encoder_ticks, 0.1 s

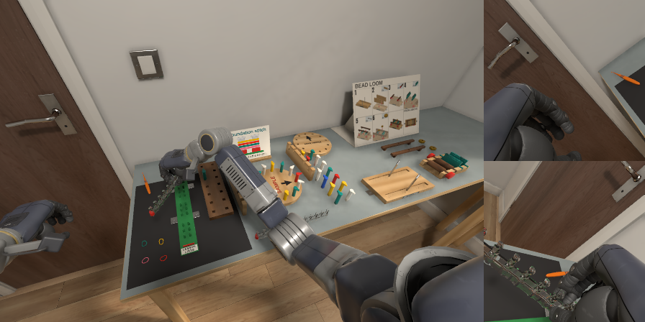R joints 0 52 -24 71 45 -74 -31, 608 39 126, 15 16 -98, 50 84 21, 6, tips 16 35 124, 21 56 125, 4 55 126, -12 54 121, -28 52 109. L joints 75 44 -65 124 34 -76 20, 489 287 171, 34 0 -94, -94 0 -34, 21, tips 15 -29 124, 21 -65 126, 4 -65 126, -12 -65 122, -27 -67 109. Torso joints 468. Base. Camera 114 -26 598, 72 -24 -65, -32 -95 0
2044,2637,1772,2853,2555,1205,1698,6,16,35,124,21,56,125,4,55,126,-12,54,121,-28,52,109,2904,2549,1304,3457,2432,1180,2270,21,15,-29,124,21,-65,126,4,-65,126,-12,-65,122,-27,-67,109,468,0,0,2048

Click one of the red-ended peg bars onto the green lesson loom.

2060,2639,1769,2837,2618,1178,1579,0,16,52,118,20,48,122,5,50,123,-12,53,121,-28,53,109,2904,2549,1304,3457,2432,1179,2271,21,15,-28,124,21,-66,126,4,-65,126,-12,-65,122,-28,-67,109,468,0,0,2048
